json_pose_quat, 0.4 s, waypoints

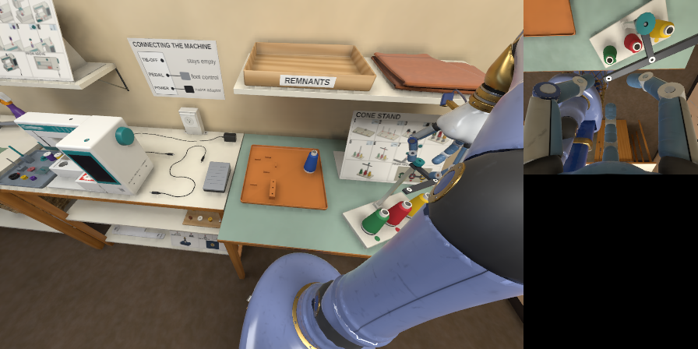R 365 -207 1148, 0 1 -100, -51 -86 0, 50, tips 0 -33 146, 29 17 147, -28 16 146. Base. Camera 16 160 1469, 64 7 -77, 11 -99 0
{"arm": {"position": [0.365, -0.207, 1.148], "rotation": [0.002, -0.964, 0.266, 0.002], "gripper": 0.050, "thumb": [0.000, -0.033, 0.146], "index": [0.029, 0.017, 0.147], "middle": [-0.028, 0.016, 0.146]}, "base": [0.000, 0.000, 0.000]}

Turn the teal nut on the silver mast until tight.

{"arm": {"position": [0.362, -0.205, 1.149], "rotation": [0.003, -0.964, 0.265, 0.005], "gripper": 0.051, "index": [0.029, 0.016, 0.146]}}
